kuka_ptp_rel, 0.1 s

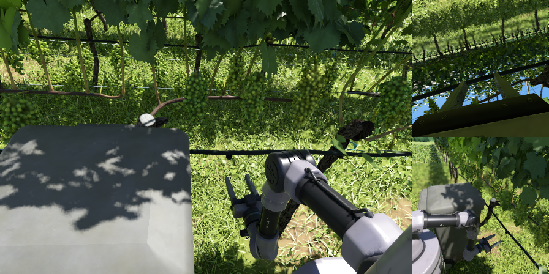R joints -10 101 88 44 -126 44, 599 98 599, 98 17 3, -17 98 0, 66. Torso joints 10. Camera -112 331 1404, 76 -10 -64, -7 -99 8

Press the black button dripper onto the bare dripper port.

PTP_REL {A1 -0.04, A2 -0.23, A3 0.33, A4 -0.08, A5 0.22, A6 -0.20}
